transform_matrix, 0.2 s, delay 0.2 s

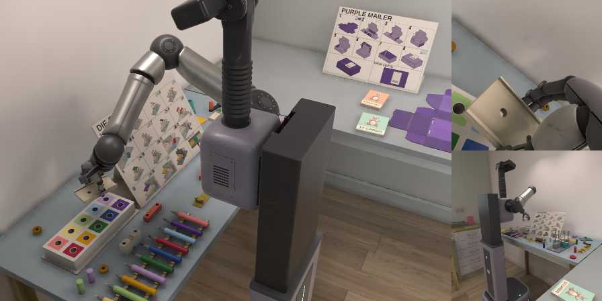R 425 112 143, 0 0 -100, 95 -31 0, 51, tips 13 6 105, 20 70 105, 6 71 105, -8 36 47. Base. Camera -362 842 1007, 37 -72 -59, -89 -46 0
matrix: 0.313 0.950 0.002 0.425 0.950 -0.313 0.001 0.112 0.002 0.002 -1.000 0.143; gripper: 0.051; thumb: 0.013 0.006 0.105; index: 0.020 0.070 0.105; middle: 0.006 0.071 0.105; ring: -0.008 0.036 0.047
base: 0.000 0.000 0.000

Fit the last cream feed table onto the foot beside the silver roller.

matrix: 0.313 0.950 -0.002 0.426 0.950 -0.313 -0.002 0.114 -0.002 -0.001 -1.000 0.142; gripper: 0.036; thumb: 0.014 0.025 0.104; index: 0.019 0.062 0.105; middle: 0.005 0.062 0.103
base: -0.007 -0.008 0.000
